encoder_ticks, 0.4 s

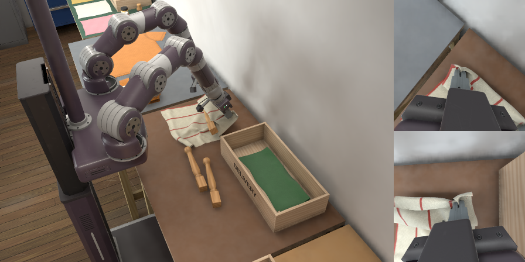R joints -33 66 6 79 -59 11 80, 546 76 885, 41 6 -91, 15 -99 0, 2. L joints 8 54 21 86 67 -9 -47, 545 292 881, 35 20 -92, 49 -87 0, 2. Torso joints 808. Base. Camera -5 -1073 1923, 25 71 -66, 92 -38 -6
1678,2796,2120,2951,1380,2178,2958,2,2140,2658,2290,3032,2805,1942,1517,2,808,0,0,2048

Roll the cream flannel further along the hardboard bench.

1704,2951,2009,2853,1577,2201,2732,1,2130,2857,2073,3018,2998,1946,1331,0,808,0,0,2048
